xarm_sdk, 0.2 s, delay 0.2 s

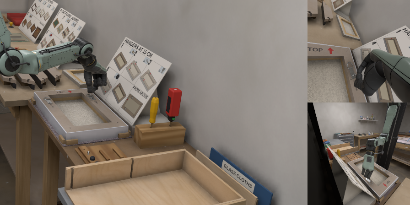R 685 35 73, 6 -12 -99, 91 41 0, 0, tips 22 47 128, 25 63 130, 8 53 84, -14 49 75. Camera -582 -1372 783, 72 60 -36, 67 -73 12
arm.set_servo_cartesian([684.9, 34.7, 73.3, 179.8, 7.6, 114.0])
arm.set_gripper_position(0)
arm.move_thumb(22.2, 47.1, 127.5)
arm.move_index(25.2, 62.7, 129.8)
arm.move_middle(8.4, 52.7, 83.7)
arm.move_ring(-13.8, 49.4, 74.6)

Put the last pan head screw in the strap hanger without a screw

arm.set_servo_cartesian([637.3, -16.3, 87.7, 175.3, 9.8, 106.8])
arm.move_thumb(25.2, 63.3, 118.5)
arm.move_index(28.5, 49.2, 120.1)
arm.move_middle(8.5, 52.8, 82.6)
arm.move_ring(-13.8, 49.8, 73.8)
